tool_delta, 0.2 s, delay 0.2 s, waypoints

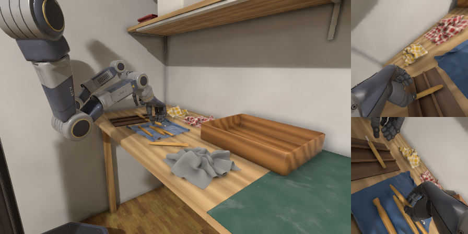R -100 269 885, 4 100 -2, 52 0 85, 7, tips 16 37 123, 20 61 125, 4 58 125, -13 53 121, -27 56 109. L -206 217 1085, 0 100 0, -77 0 -64, 24, tips 15 -27 124, 21 -67 126, 4 -66 125, -13 -67 122, -28 -69 109. Base. Camera 1070, 0 27 96, 100 -1 0

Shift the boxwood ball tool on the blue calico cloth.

R490515504499500500493t499523490i500484494m501492496r500499500l500501500 L500500500500500500501t500501500i501499500m500500500r500500500l500501500 B500500500
